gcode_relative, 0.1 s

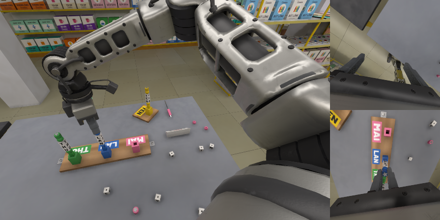R 479 -72 168, 0 0 -100, -99 14 0, 14. L 385 371 202, 0 0 -100, 0 -100 0, 110. Base. Camera 106 -53 500, 59 -48 -65, -63 -78 0

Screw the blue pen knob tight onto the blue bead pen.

T1 G91 G1 X0.0 Y0.0 Z0.0 A0.0 B0.0 C0.0 S0.0
